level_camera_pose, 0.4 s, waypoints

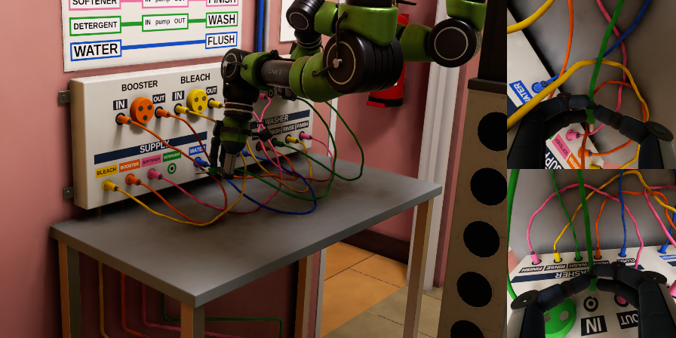R 106 324 1702, -28 96 8, -60 -10 -80, 4, tips 0 -10 126, 12 10 130, -12 13 132. L -59 438 1425, -27 89 37, 18 42 -89, 4, tips 0 10 126, 12 -11 130, -12 -12 131. Base. Camera 530, 1 29 96, 100 -4 0
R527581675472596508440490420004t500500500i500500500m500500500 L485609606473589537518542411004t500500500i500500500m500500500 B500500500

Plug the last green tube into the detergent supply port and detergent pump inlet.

R527581675472596508440490420000t500513492i500488493m500484490 L488605607468587537538547421000t500488492i500512493m500515491
